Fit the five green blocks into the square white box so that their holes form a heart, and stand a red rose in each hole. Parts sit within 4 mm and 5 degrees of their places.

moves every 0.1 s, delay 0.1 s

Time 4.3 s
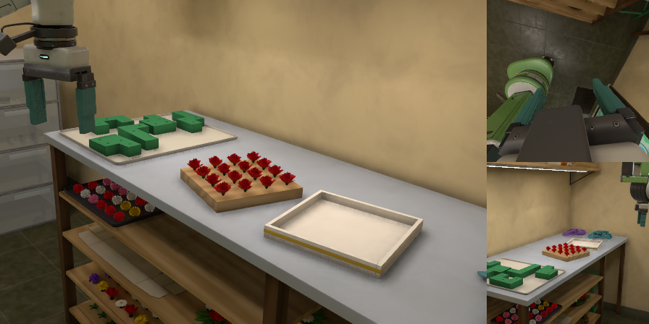C519 R426557452500600500591500459094e348532437

hold
R500502500
R500507500e500507500
R500513500e500514500
R500519500e500519500
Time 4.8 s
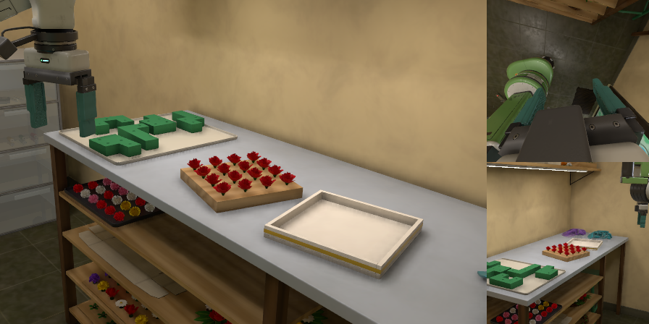C519 R426561452500600500591500459094e348535437

R500524500e499522501
R500523500e499522500
R500521500e500521500
R500520500e500521500
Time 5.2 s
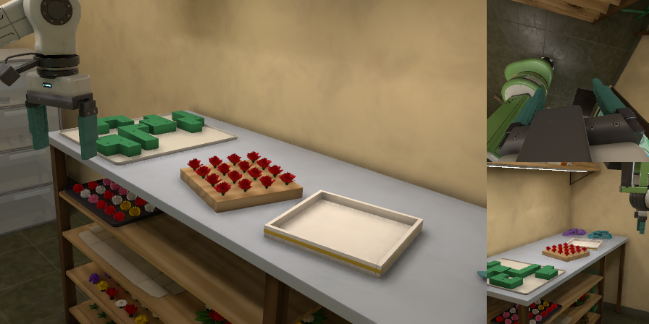C519 R426569452500600500591500459094e348542437

R500520500e500521500
R500521500e500521500
R500521500e500521500
R499520500e500520500
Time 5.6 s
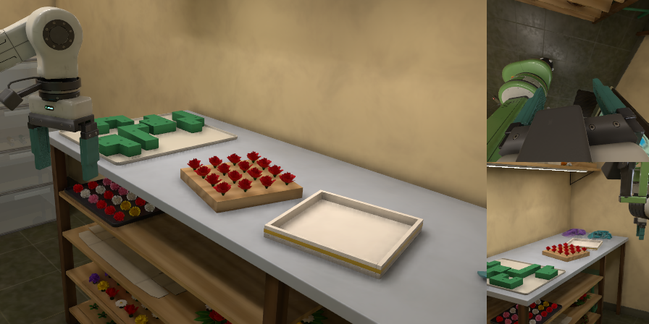C519 R426580452500600500591500459094e348553437

R499520500e500520500
R500519500e500520500
R500519500e500520500
R500518500e500519500
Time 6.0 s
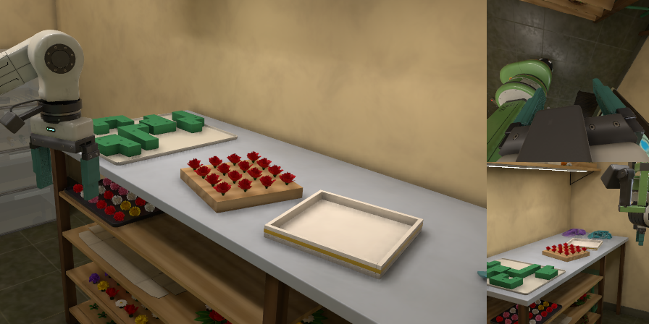C519 R426587452500600500591500459094e347560437

R500515500e501517499
R500509500e502512499
R500503500
hold
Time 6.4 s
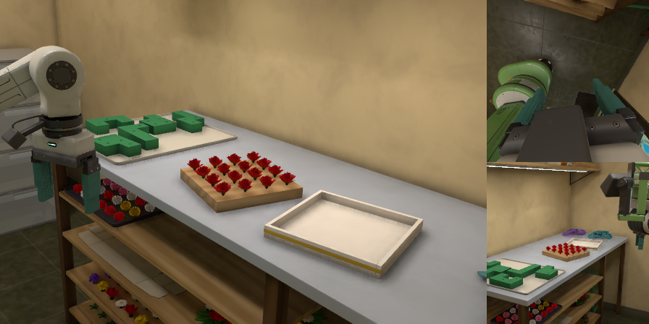C519 R426593452500600500591500459094e348567437

hold
hold
hold
B501499499
B505497496
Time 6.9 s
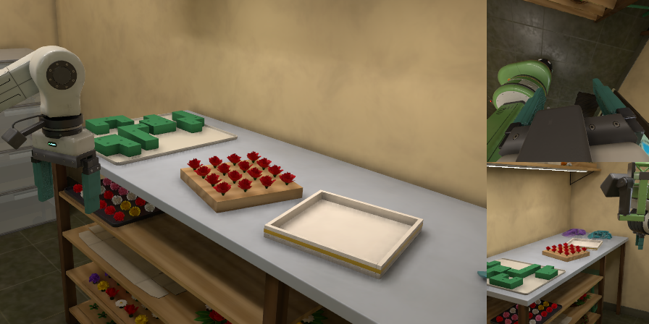C519 R426593452500600500591500459094e348567437

B512493491
B519489485
B525485479
B531481475
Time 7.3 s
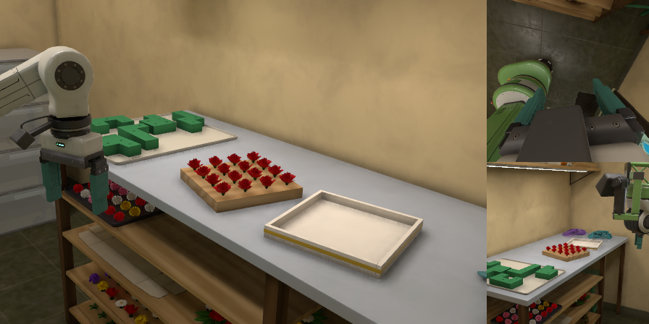C519 R432593451500600500590500455094e355567439

B536478471
B540475468
B543473465
B545471463
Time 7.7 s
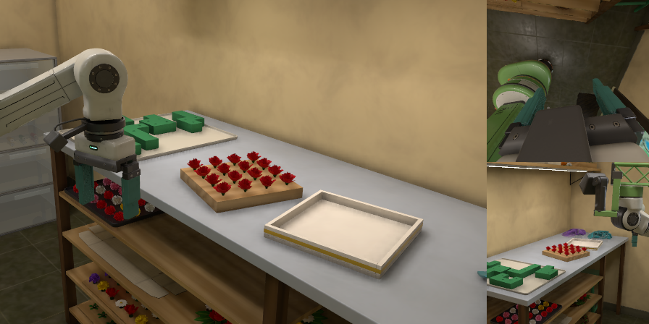C519 R449593449500600500585500447094e372567444

B546471462
B546471462
B546471462
B544472464
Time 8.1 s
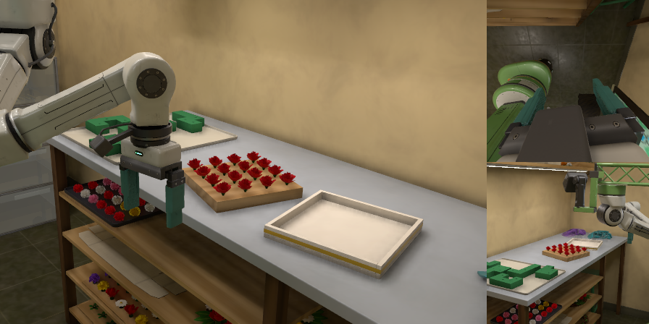C519 R469593443500600500578500437094e392567447

B541474467
B537477470
B533480473
B527483478
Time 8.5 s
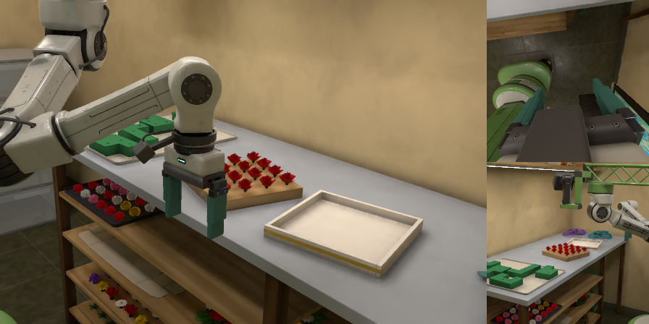C519 R486593436500600500571500430094e409567448

B521487483
B515492488
B508496493
hold
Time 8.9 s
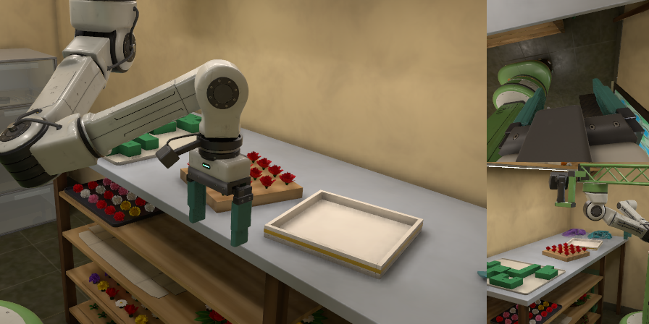C519 R493593432500600500568500427094e415567448

hold
hold
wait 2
R500497500
R500492500e500492500
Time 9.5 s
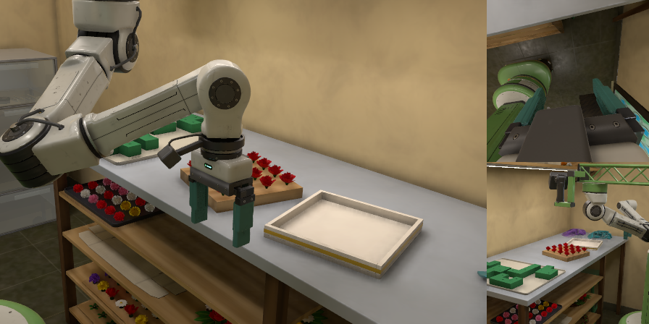C519 R493593432500600500568500426094e415567448

R500486500e500486500
R500481500e500481500
R500478500e500479500
R500473500e500475499
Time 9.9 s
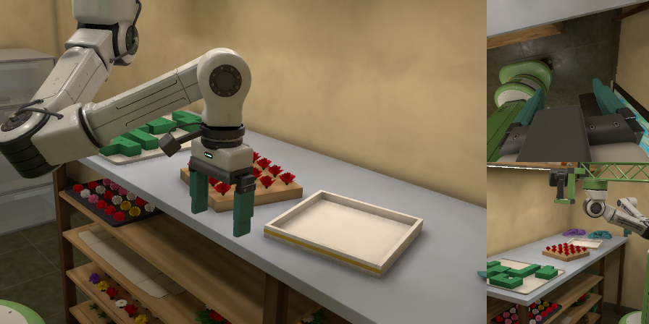C519 R493586432500600500568500426094e415559448

R500476500e500477499
R500479500e500480500
R500480500e500480500
R500479500e500479500
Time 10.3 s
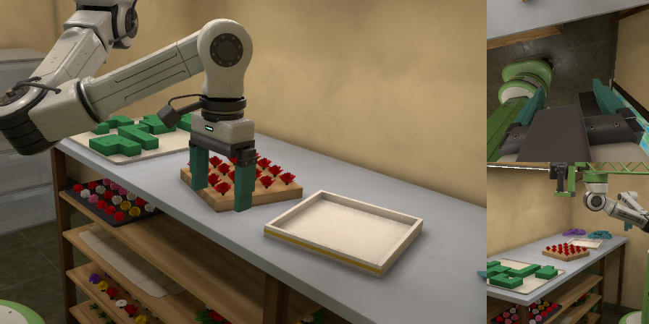C519 R493576432500600500568500426094e416550447

R500480500e500480500
R500480500e500480500
R500480500e500481500
R500481500e500481500
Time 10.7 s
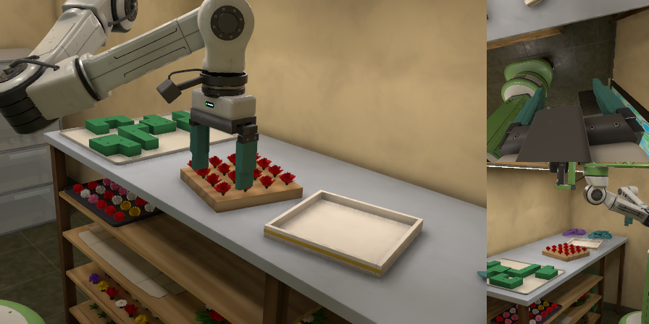C519 R493567432500600500568500426094e416541447

R500481500e500481500
R499481500e500481500
R499481500e500481500
R500481500e500481500
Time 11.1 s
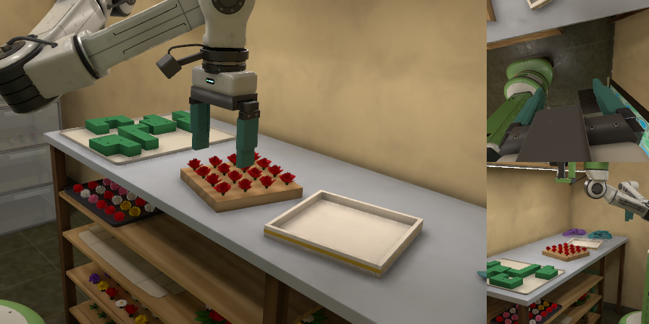C519 R493559432500600500568500426094e415533447

R500481500e500481500
R500482500e500482501
R500480500e500480501
R500479500e500478500
